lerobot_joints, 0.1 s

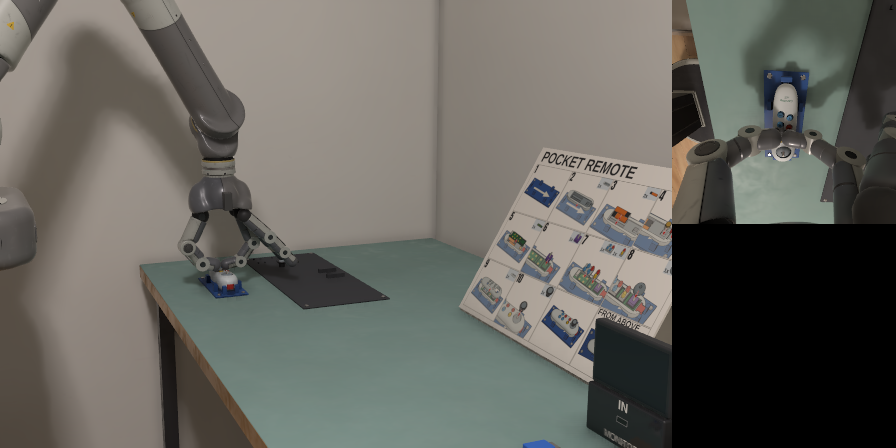R joints -31 32 -11 118 2 36 5, 498 173 35, 1 1 -100, 100 -5 1, 0, tips 0 -15 156, 30 124 157, 0 7 158, -30 124 157. Torso joints 713. Camera 79 -1279 404, 40 90 -19, 91 -41 -1
{"j1.pos": -30.6, "j2.pos": 31.9, "j3.pos": -10.7, "j4.pos": 117.9, "j5.pos": 2.4, "j6.pos": 35.7, "j7.pos": 5.1, "grip.pos": 0, "thumb_x.pos": 0.0, "thumb_y.pos": -15.2, "thumb_z.pos": 156.2, "index_x.pos": 30.3, "index_y.pos": 124.2, "index_z.pos": 157.4, "middle_x.pos": 0.0, "middle_y.pos": 7.3, "middle_z.pos": 158.0, "ring_x.pos": -30.3, "ring_y.pos": 124.5, "ring_z.pos": 156.9, "t1.pos": 713.3}

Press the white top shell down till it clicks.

{"j1.pos": -30.1, "j2.pos": 33.6, "j3.pos": -10.1, "j4.pos": 117.5, "j5.pos": 3.2, "j6.pos": 34.3, "j7.pos": 5.0, "grip.pos": 0, "thumb_x.pos": 0.0, "thumb_y.pos": -13.4, "thumb_z.pos": 158.0, "index_x.pos": 30.3, "index_y.pos": 124.5, "index_z.pos": 157.1, "middle_x.pos": 0.0, "middle_y.pos": 8.8, "middle_z.pos": 160.2, "ring_x.pos": -30.3, "ring_y.pos": 124.4, "ring_z.pos": 157.0, "t1.pos": 712.2}
